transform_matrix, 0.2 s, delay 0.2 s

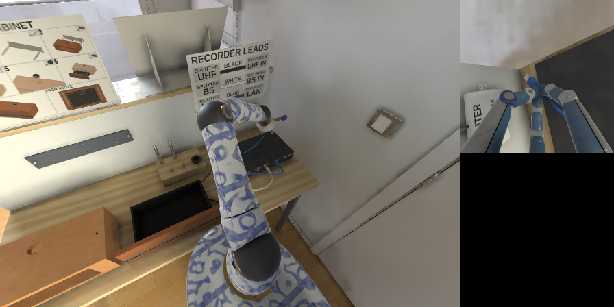R 521 -485 926, 30 -57 -77, -39 66 -64, 0, tips 0 -3 145, 6 4 146, -8 4 146. Base. Camera 5 107 1568, 55 -37 -75, -55 -83 0
matrix: -0.870 -0.393 0.298 0.521 -0.492 0.658 -0.571 -0.485 0.028 -0.643 -0.765 0.926; gripper: 0.000; thumb: 0.000 -0.003 0.145; index: 0.006 0.004 0.146; middle: -0.008 0.004 0.146
base: 0.000 0.000 0.000

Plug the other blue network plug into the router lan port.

matrix: -0.693 -0.563 0.451 0.549 -0.721 0.540 -0.434 -0.488 0.000 -0.626 -0.780 0.941; gripper: 0.039; thumb: 0.000 0.023 0.125; index: -0.028 -0.016 0.113; middle: 0.025 -0.014 0.115
